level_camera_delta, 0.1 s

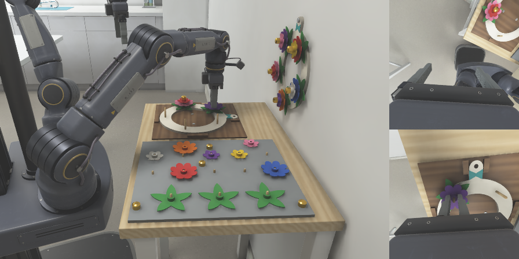R 74 432 1032, 0 100 0, 6 0 -100, 17. L -263 222 1137, 0 100 0, 37 0 -93, 110. Base. Camera 473, 1 47 89, 100 -1 0

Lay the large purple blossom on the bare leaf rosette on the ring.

R500500500500500500505 L500500500500500500500
